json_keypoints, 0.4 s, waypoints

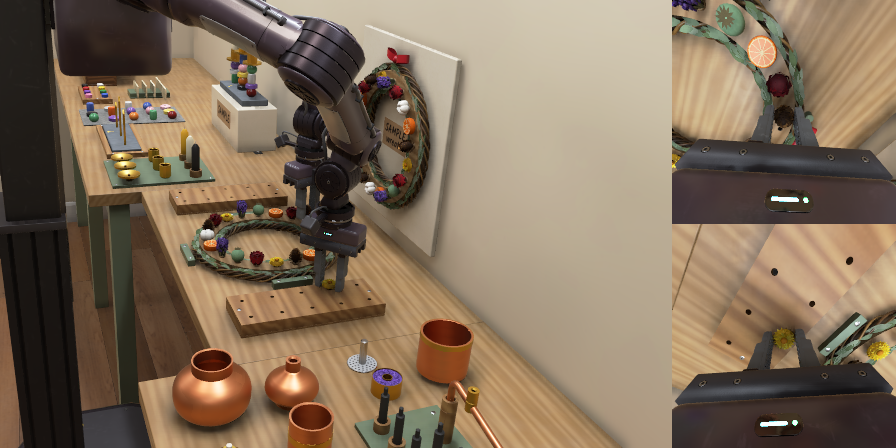R 388 -236 42, 0 0 -100, -69 72 0, 30. L 449 63 53, 0 0 -100, 92 39 0, 26. Base. Camera -73 -1307 664, 37 84 -40, 93 -37 7
{"right": {"points": [388.2, -236.4, 161.5, 405.6, -254.3, 41.5, 371.2, -218.3, 41.5]}, "left": {"points": [449.4, 62.5, 172.6, 470.2, 71.9, 52.6, 428.3, 54.1, 52.6]}, "base": [0.0, 0.0, 0.000]}

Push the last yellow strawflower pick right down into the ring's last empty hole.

{"right": {"points": [389.4, -236.1, 161.6, 396.3, -243.2, 41.6, 382.5, -228.7, 41.6]}, "left": {"points": [449.4, 63.4, 155.9, 459.7, 65.5, 35.9, 439.7, 61.5, 35.9]}, "base": [-0.5, -0.3, 0.000]}
